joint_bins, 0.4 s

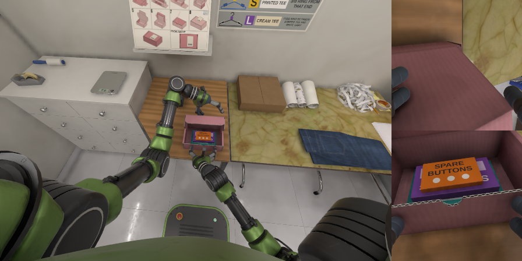R joints -40 -21 117 5 -29 106, 462 -2 794, 85 -3 -53, -4 -100 0, 110, tips 0 -64 145, 12 63 147, -12 63 146. L joints -8 30 86 70 -95 112, 613 -32 929, 0 -50 -87, -11 -86 49, 99, tips 0 59 146, 12 -57 147, -12 -56 146. Torso joints 539. Base. Camera 103 6 1532, 54 5 -84, 9 -100 0

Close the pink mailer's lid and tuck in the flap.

128 128 128 128 128 128 223 128 128 128 128 128 128 128 128 128 118 110 147 104 121 84 201 128 128 128 128 128 128 128 127 129 128 128 128 128
